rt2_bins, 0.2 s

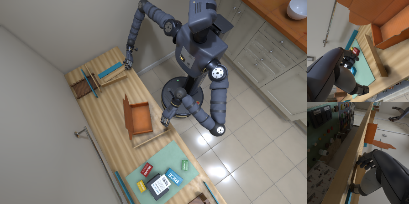R 442 -421 812, 86 6 -50, -2 100 8, 54, tips 13 14 124, 20 84 125, 4 82 125, -13 84 122, -28 85 109. L 446 247 996, 8 42 -90, -100 4 -7, 75, tips 15 -2 125, 21 -91 125, 4 -92 125, -13 -92 122, -27 -92 108. Base. Camera 610 376 1995, -14 -28 -95, -82 58 -5

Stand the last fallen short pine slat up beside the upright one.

0 128 128 128 128 128 128 167 128 130 128 128 126 128 128 127 128 128 124 128 128 125 128 128 128 128 128 128 128 55 128 128 128 128 128 128 128 128 128 128 128 128 128 128 128 128 128 128
